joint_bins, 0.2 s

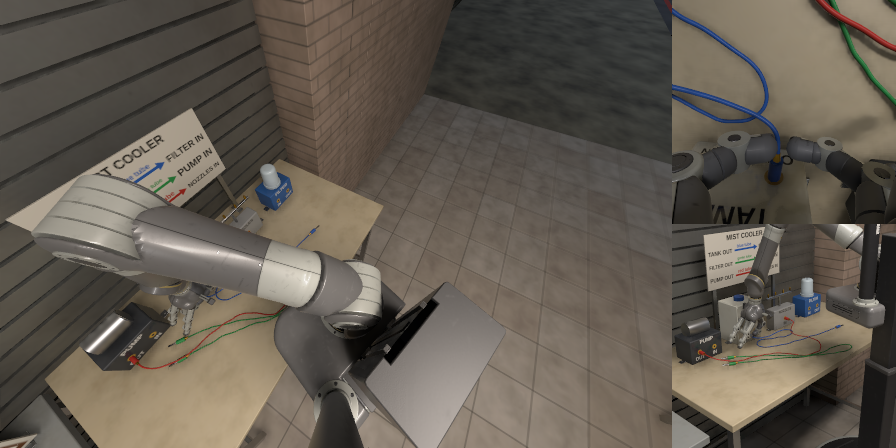R joints -43 48 -5 109 2 18 -81, 490 323 55, 12 5 -99, -35 94 0, 7, tips 0 -18 158, 30 116 164, 0 13 159, -30 114 166. Torso joints 882. Base. Camera -10 110 917, 39 -37 -84, -68 -73 0

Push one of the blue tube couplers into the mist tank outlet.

128 117 128 137 126 137 127 40 128 127 128 128 131 125 128 129 128 128 131 125 128 128 128 128
